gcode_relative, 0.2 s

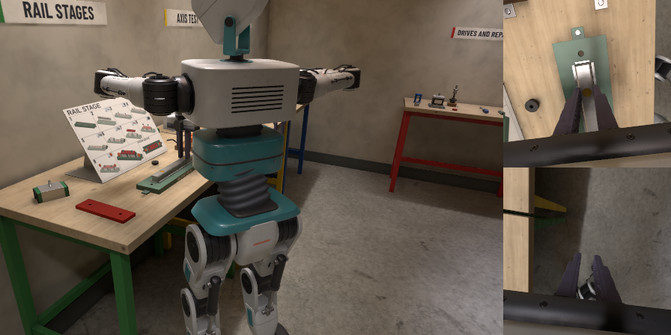R 405 -414 122, 0 0 -100, -77 -64 0, 22. L 432 45 58, 0 0 -100, -79 -62 0, 22. Base. Camera -895 511 588, 79 -48 -38, -50 -86 5

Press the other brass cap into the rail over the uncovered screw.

T2 G91 G1 X0.0 Y0.0 Z4.0
